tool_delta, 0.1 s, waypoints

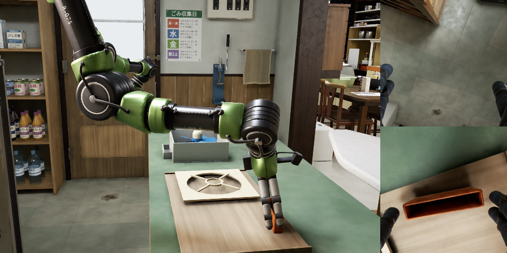R 193 378 760, 19 98 0, -8 2 -100, 119, tips 0 -69 145, 12 67 146, -12 68 147. L -269 359 1703, 0 100 0, -93 0 -37, 126, tips 0 75 145, 12 -74 147, -12 -74 147. Base. Camera 427, 0 24 97, 100 -2 0

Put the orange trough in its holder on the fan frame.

R500500500500500502481t500513500i500487500m500488500 L499500501 B499500500
